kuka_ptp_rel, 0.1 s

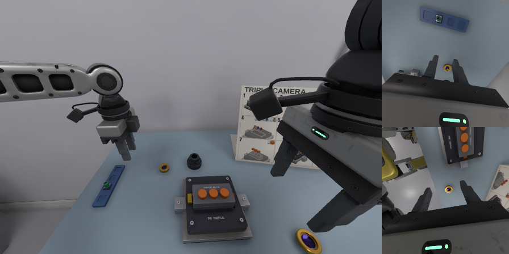R joints 136 58 -92 138 -45 95 -4, 222 -180 204, 1 1 -100, 100 -6 1, 70. L joints 117 36 -108 100 111 -85 -34, 441 140 123, 0 0 -100, 100 -7 1, 34. Torso joints 238. Base. Camera 129 -11 385, 85 -10 -52, -12 -99 0

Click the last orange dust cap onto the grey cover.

R: PTP_REL {A1 0.05, A2 0.32, A3 0.15, A4 0.09, A5 0.15, A6 0.23, A7 -0.08}
